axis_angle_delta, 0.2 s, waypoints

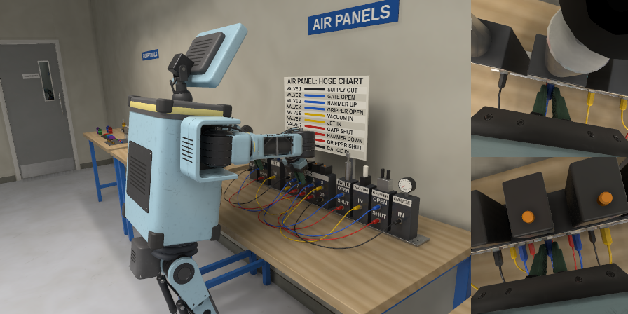R 584 8 959, 37 0 -93, 1 -100 1, 12. L 583 328 958, 39 0 -92, 1 -100 0, 12. Base. Camera -470 -1133 1471, 51 82 -24, 84 -54 -5

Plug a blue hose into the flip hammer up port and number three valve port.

right position: -0.2 0.0 0.0; rotation: 0.00 1.00 0.00 0.5; gripper: 2.6
left position: -0.3 0.0 0.1; rotation: 0.00 1.00 0.01 0.5; gripper: 2.6
base: 0.0 0.0 0.0
